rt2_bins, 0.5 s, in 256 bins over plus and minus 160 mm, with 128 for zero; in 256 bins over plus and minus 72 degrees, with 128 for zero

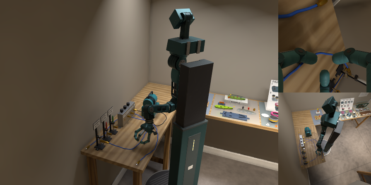R 18 353 921, -11 73 -68, 45 64 62, 30, tips 0 -23 137, 20 12 137, -21 12 137. Base. Camera -1116 1014 1930, 78 -46 -43, -50 -86 1

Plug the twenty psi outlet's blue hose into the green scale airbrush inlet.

0 54 168 101 106 146 126 203 128 128 128 128 128 128 128 128 128 128 128 128
